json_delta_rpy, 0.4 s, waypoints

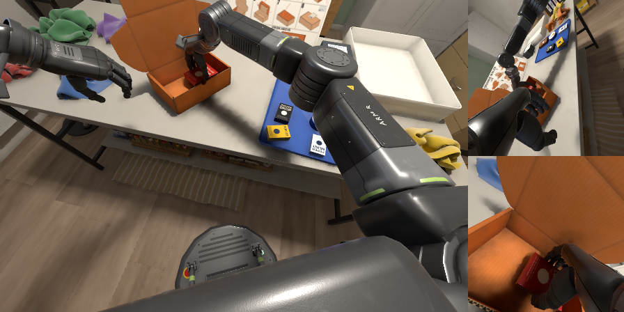R 729 -28 832, 0 0 -100, 87 49 0, 70, tips 15 3 124, 21 88 125, 4 88 125, -13 88 121, -28 90 109. L 537 196 931, 23 4 -97, -18 98 0, 42, tips 15 -18 124, 21 -75 125, 4 -75 125, -12 -75 121, -28 -77 109. Base. Camera 146 -15 1245, 45 -14 -88, -22 -97 4

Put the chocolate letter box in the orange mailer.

{"right": {"position": {"x": 2.8, "y": 1.5, "z": -29.7}, "rotation": {"roll": 0.0, "pitch": -0.3, "yaw": 0.1}, "grip": 0.57, "thumb": {"thumb_x": -0.1, "thumb_y": 17.1, "thumb_z": -0.6}, "index": {"index_x": -0.1, "index_y": -9.8, "index_z": -0.1}, "middle": {"middle_x": 0.1, "middle_y": -5.8, "middle_z": -1.3}, "ring": {"ring_x": 0.2, "ring_y": -1.9, "ring_z": 0.0}, "little": {"little_x": 0.1, "little_y": 0.1, "little_z": 0.1}}, "left": {"position": {"x": -0.2, "y": 0.0, "z": 0.4}, "rotation": {"roll": -0.1, "pitch": 0.0, "yaw": 0.0}, "thumb": {"thumb_x": 0.1, "thumb_y": 0.2, "thumb_z": 0.0}, "index": {"index_x": 0.0, "index_y": -0.1, "index_z": 0.0}, "middle": {"middle_x": 0.0, "middle_y": 0.6, "middle_z": 0.0}, "ring": {"ring_x": 0.0, "ring_y": -0.1, "ring_z": 0.0}, "little": {"little_x": -0.1, "little_y": -0.1, "little_z": 0.0}}, "base": {"forward": 0.2, "left": -0.2, "turn_left": 0.0}}
